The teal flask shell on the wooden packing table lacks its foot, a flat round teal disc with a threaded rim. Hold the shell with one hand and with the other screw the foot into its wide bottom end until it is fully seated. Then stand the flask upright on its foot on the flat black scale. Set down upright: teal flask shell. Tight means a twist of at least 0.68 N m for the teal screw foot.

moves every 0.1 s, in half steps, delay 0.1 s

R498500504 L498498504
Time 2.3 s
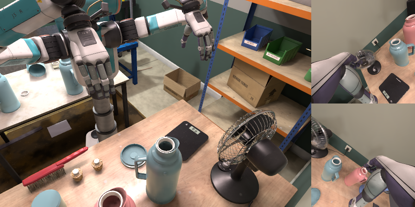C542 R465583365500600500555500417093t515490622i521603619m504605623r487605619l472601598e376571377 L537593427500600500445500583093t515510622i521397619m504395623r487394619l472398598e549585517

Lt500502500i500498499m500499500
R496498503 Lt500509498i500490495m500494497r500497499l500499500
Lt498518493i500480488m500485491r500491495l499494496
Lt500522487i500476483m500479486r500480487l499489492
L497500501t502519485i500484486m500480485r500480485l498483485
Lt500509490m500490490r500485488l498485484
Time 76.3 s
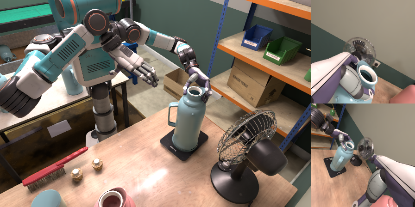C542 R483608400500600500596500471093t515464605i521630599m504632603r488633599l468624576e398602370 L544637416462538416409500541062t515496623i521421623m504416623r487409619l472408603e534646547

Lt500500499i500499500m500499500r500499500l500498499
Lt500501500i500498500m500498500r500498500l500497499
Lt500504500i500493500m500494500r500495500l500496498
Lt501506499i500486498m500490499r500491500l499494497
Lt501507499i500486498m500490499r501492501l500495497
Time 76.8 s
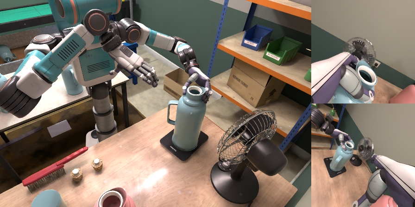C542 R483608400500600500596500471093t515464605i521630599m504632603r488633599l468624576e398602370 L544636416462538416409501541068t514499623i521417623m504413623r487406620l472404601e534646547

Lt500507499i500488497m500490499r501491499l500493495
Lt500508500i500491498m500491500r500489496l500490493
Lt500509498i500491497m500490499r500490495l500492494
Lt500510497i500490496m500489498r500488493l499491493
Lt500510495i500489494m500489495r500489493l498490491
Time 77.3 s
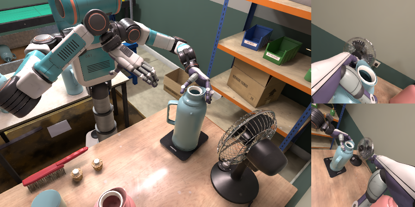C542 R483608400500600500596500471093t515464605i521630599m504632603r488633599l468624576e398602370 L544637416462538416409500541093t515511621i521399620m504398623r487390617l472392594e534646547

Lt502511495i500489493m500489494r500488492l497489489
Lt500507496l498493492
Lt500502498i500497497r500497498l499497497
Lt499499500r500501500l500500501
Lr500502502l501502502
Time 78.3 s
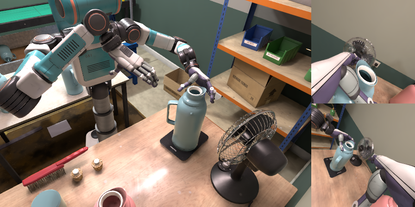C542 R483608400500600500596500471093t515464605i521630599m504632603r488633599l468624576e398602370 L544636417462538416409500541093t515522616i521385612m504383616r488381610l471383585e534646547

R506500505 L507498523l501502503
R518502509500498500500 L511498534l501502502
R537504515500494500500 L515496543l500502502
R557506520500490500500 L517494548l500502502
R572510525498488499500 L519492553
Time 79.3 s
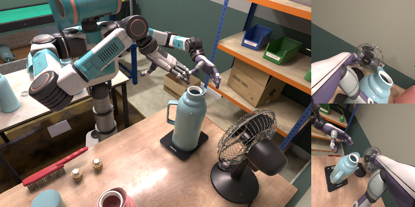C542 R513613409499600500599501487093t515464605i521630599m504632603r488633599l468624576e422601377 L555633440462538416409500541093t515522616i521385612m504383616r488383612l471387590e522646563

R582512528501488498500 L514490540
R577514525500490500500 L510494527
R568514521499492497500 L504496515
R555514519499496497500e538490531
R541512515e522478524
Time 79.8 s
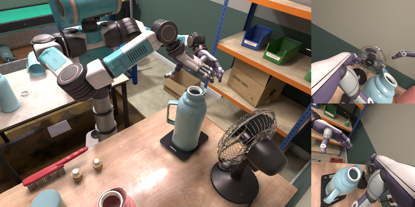C542 R535617415499600500600501497093t515464605i521630599m504632603r488633599l468624576e438600387 L559632448462538416409500541093t515522616i521385612m504383616r488383612l471387590e517647567

R530508512e517478519
R521508508e513488515
R513502506e506488510
R505502504
hold
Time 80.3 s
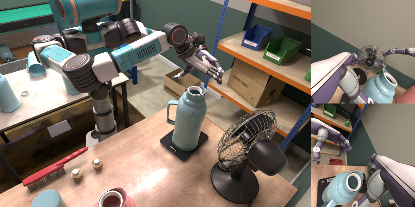C542 R542619417500600500600500497093t515464605i521630599m504632603r488633599l468624576e442594392 L559632447462538416409500541093t515522616i521385612m504383616r488383612l471387590e517648567

hold
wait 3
R495498502
hold
hold
hold
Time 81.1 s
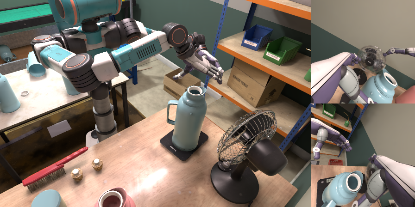C542 R542619417500600500600500497093t515464605i521630599m504632603r488633599l468624576e442594392 L559632447462538416409500541093t515522616i521385612m504383616r488383612l471387590e517648567

hold
Rt501503505i499495506m500490505r499496504
Rt501511511i497486513m500456513r499471515l501489513
Rt500519515i495479517m501426504r500426509l506454526
Rt500522512i496479514m502423483r503411483l510422511
Rm502449475r504432468l512423481
Rt500509502l509454473
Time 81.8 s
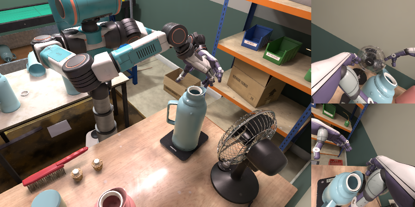C542 R542619417500600500600500497091t515480620i516610616m504562610r487564611l472580603e442594392 L559632447462538416409500541093t515522616i521385612m504383616r488383612l471387590e517648567

Rm501493492l505483478
Rm501495494
Rt500503500i500497501r501498494l502498495
R498500504t500507500i500494502m500498497
R498504504t500510500i500492502e502498501
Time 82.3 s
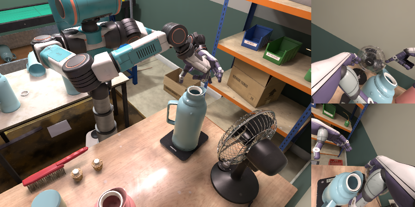C542 R542619417500600500600500497065t515490622i516603619m507537588r491533582l481532572e442594392 L559632447462538416409500541093t515522616i521385612m504383616r488383612l471387590e517648567

R497508501t499511500i499490503e500494500
R497510501t499510500i499491502e500496500
R496514503t500511500i500493501e500500500
R498512504t500510500i500493501e502500501
R496514503t500508500i500492501e500500500
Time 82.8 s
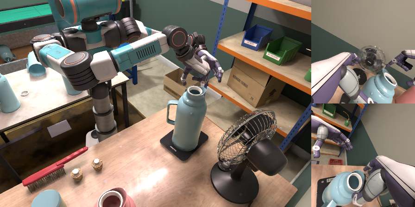C542 R543622417500600500600500497043t515506622i515590622m506537587r492532578l482532571e441592391 L559632447462538416409500541093t515522616i521385612m504383616r488383612l471387590e517647567

R496512503t500506500i500490501e502500501
R497510501t500505500i500491501e504502502
R499510502t500504500i500495500e501496503
R498506504t500505500i500497500e501496503
R496502503t500506500i499495500e499498502
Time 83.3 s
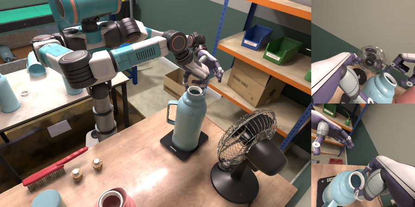C542 R543626417500600500600500497026t515516622i515578623m506537587r492532578l482532571e440589391 L559632447462538416409500541093t515522616i521385612m504383616r488383612l471387590e517647567

hold
Rt501509498i501493499m500499499l500500499
Rt500502500i500499500l500501500
hold
R498500504
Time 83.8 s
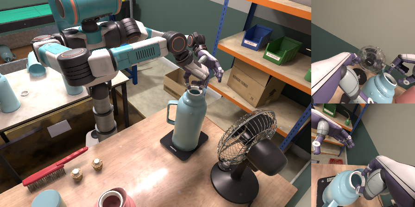C542 R543626417500600500600500497015t515524622i515571623m506536586r492532578l482532570e440588391 L558632447462538416409500541093t515522616i521385612m504383616r488383612l471387590e517648567

R502504505m500501501
R502506505
R501506503
R499506502
R496506503
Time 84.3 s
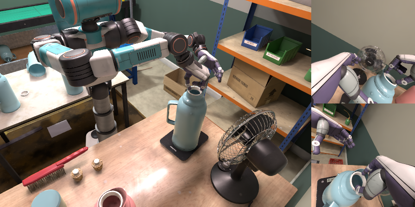C542 R544628417500600500600500497017t515523622i515573623m506537587r492532578l482533570e441589392 L559632447462538416409500541093t515522616i521385612m504383616r488383612l471387590e517648567

R496508503
R496510503t500499500
hold
R497510501
hold
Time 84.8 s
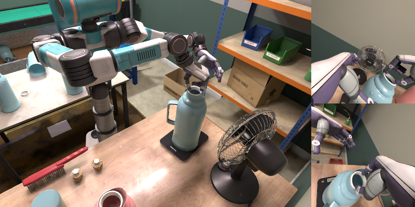C542 R543628418500600500600500497017t515524621i515573623m506537587r492532578l482533570e441589392 L558632447462538416409500541093t515522616i521385612m504383616r488383612l471387590e517648567

hold
R501510503499500506500t500498501
R504512502501500512500t501498501
R503514504500500509500
R499516502
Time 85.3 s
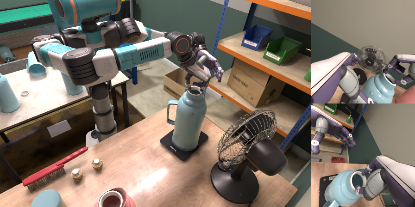C542 R544628417494600501600506497018t515522622i515572623m506537587r492532578l482533570e443589394 L558632448462538416409500541093t515522616i521385612m504383616r488383612l471387590e517648567

R496520503
R496522503
R496526503i500501499
R496528503
hold
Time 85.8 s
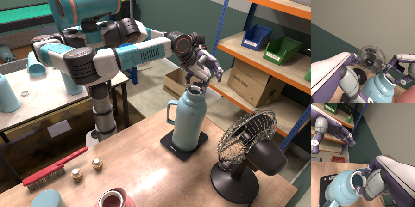C542 R544628418494600500600506497017t515522622i515572623m506537587r492532578l482533570e443589394 L558632448462538416409501541093t515522616i521385612m504383616r488383612l471387590e517648567

hold
R499528502t501509498i501490499m500499497r500499498l501499499
Rt502521494i503478496m500498496r500499496l501499496
Rt504533488i505467491m500498496
R496524503t503530489m500498496r500499496l502499496
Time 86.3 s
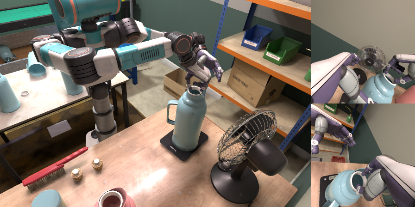C542 R544629417494600500600506497001t516533619i516562621m506535584r492531576l482532568e443589394 L558632448462538416409501541093t515522616i521385612m504383616r488383612l471387590e517648567

R495512502t498483506i497522505m500501503r499501503l500501502
R495506502t499482505i497529505r499501503l500501502
Ri497533504l499500502
Ri497531501r500500501l500501502
Ri498525499
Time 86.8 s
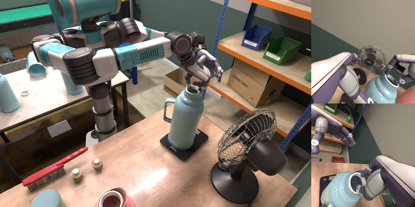C542 R544628418495600500600505497012t515525621i516568623m506536587r491531577l482532568e443589394 L558631448462538416409501541093t515522616i521385612m504383616r488383612l471387590e517648567

R500500500500500500500t500496501l500501502
Rt500493502i499519499
Ri500508499
Rt500499500i500499500l500500501
Ri500494501
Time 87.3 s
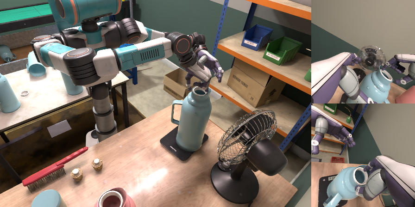C542 R544628417495600500600505497027t515521622i514590622m506536587r491531578l482533570e443589394 L559632447462538416409500541093t515522616i521385612m504383616r488383612l471387590e517648567

Rt500501500i501491502
Ri501489501
Ri501488501
Ri501489500
R496502503i501491500
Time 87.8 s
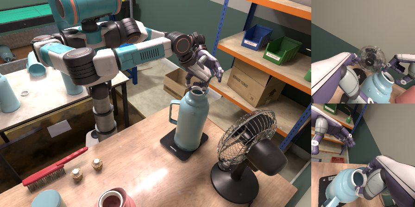C542 R544628417496600500600504497020t515522622i515578623m506536587r491531578l482532570e443589394 L558632447462538416409500541093t515522616i521385612m504383616r488383612l471387590e517648567

Ri500493500
Ri500495500
Ri500495500
Rt500502500
hold
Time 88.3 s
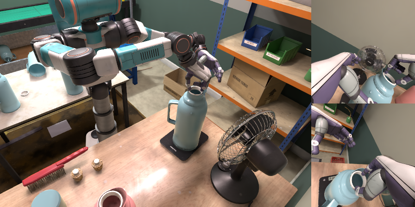C542 R544628417495600500600505497019t515520622i515571623m506536587r491531578l482532570e443589394 L558632447462538416409500541093t515522616i521385612m504383616r488383612l471387590e517648567

Rt500503499
R496496503t500504499i500498500
R496488503
R496474503t500502500
R496460503t500499500i500502500e506482512
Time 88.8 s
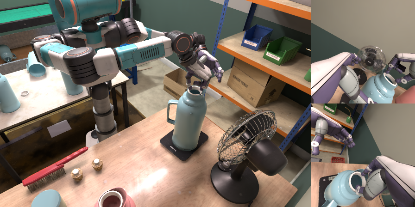C542 R544627417495600500600505497015t515524622i515570623m506536587r491531578l482532570e443588394 L559632447462538416409500541093t515522616i521385612m504383616r488383612l471387590e517648567

R490456502i500503500e496470509
R481458498e487474500
R464462492499500497500e473482483
R446466488500500496500
R440470487500500496500
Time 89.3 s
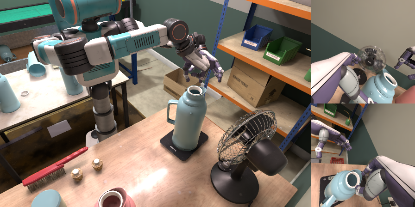C542 R539616416497600500600503497017t515523622i515572623m506536587r491531578l482532570e439580394 L559632448462538416409500541093t515522616i521385612m504383616r488383612l471387590e517647567

R442474488500500496500
R455482492
R469488494
R483492499500500500500
hold
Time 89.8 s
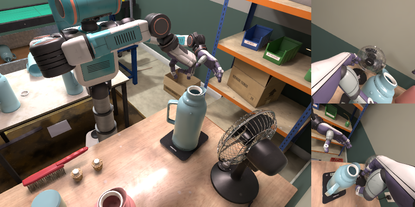C542 R527611413499600500600501497017t515522622i515572623m506536587r491531578l482532570e426577386 L558632447462538416409500541093t515522616i521385612m504383616r488383612l471387590e517647567

hold
hold
hold
R489498499t500501500i500499500
R479496497t500498500i500503500
R461492493t500494500i500506500
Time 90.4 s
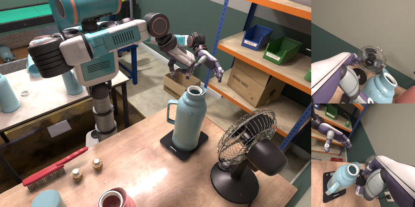C542 R526611413499600500600501497017t515523622i515572623m506536587r491531578l482532570e425577385 L559632447462538416409500541093t515522616i521385612m504383616r488383612l471387590e517647567

R448490489t500490501i500510500
R441490485t500489500i500511499
R444490487t500488500i500511499
R458492491t500489500i500511499
R473496496t500489500i500510498
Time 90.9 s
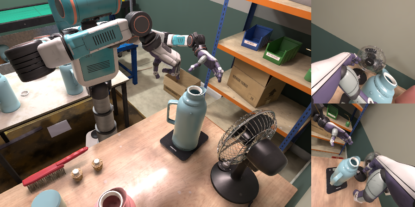C542 R512608409500600500600500497038t515509622i515586623m506536587r491531578l482532570e413577380 L558632447462538416409500541093t515522616i521385612m504383616r488383612l471387590e517647567

R487498500t500493500
hold
hold
hold
hold
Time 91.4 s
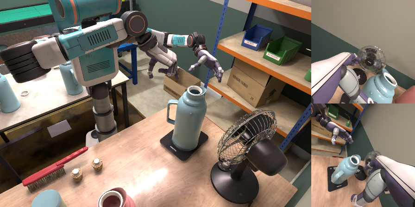C542 R510608408499600500600501497051t515500622i515595621m506536587r491531578l482532570e410577379 L558632447462538416409500541093t515522616i521385612m504383616r488383612l471387590e517647567

hold
hold
hold
hold
hold
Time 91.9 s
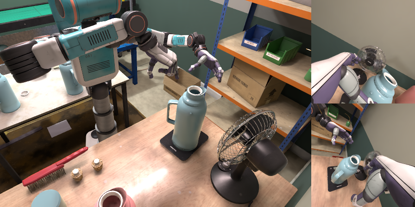C542 R510608408499600500600501497051t515500622i515595621m506536587r491531578l482532570e410577379 L558632447462538416409500541093t515522616i521385612m504383616r488383612l471387590e517647567

done
